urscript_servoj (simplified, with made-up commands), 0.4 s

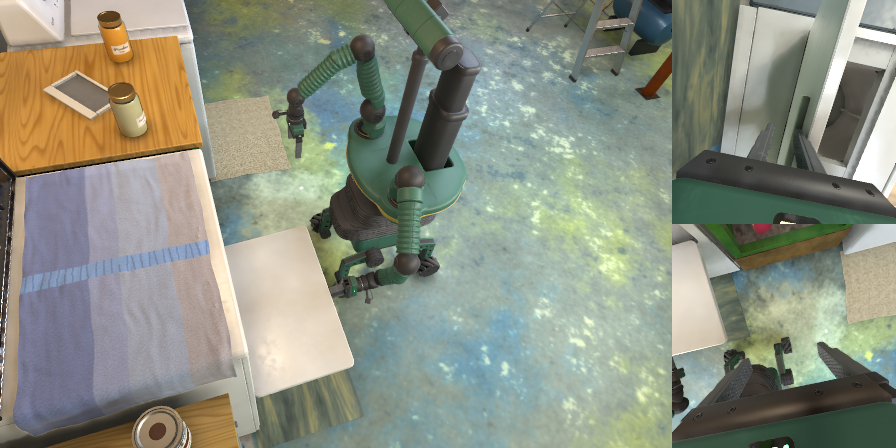R joints 5 10 1 126 0 44 -4, 390 -222 667, 0 0 -100, 0 -100 0, 110. L joints 73 114 7 91 109 86 -116, 409 349 344, 99 1 -10, 10 0 99, 34. Torso joints 327. Base. Camera 802 1165 2112, -26 -53 -81, -95 31 10
right: servoj([0.0927, 0.1769, 0.0139, 2.1974, -0.0015, 0.7663, -0.0780])
right: rq_move(0)
left: servoj([1.2701, 1.9983, 0.1184, 1.5836, 1.8945, 1.4936, -2.0265])
left: rq_move(177)
set_torso([0.327])
set_base([0.000, 0.000, 0.0000])

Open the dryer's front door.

right: servoj([0.0925, 0.1784, 0.0139, 2.1964, -0.0018, 0.7658, -0.0775])
left: servoj([1.2536, 2.0447, 0.1258, 1.5030, 1.9221, 1.4387, -1.9978])
left: rq_move(174)
set_base([0.000, 0.000, 0.0002])
